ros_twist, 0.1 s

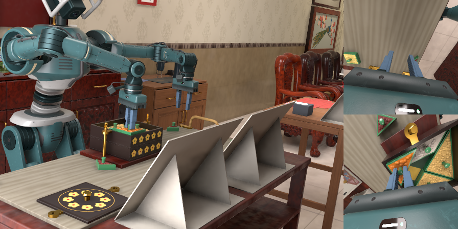R 480 -64 990, -1 1 -100, -96 26 1, 14. L 434 363 1002, -1 0 -100, -100 1 1, 40. Base. Camera 1483 -1350 1406, -53 82 -22, 83 56 9

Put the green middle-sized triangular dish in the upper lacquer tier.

right_twist: {linear: {x: -0.001, y: -0.010, z: -0.049}, angular: {x: 0.00, y: 0.00, z: 0.00}}
right_gripper: {position: 0.000}
left_twist: {linear: {x: 0.000, y: 0.000, z: 0.000}, angular: {x: 0.00, y: 0.00, z: 0.00}}
left_gripper: {position: 0.040}
cmd_vel: {linear: {x: 0.000, y: 0.000}, angular: {z: 0.00}}
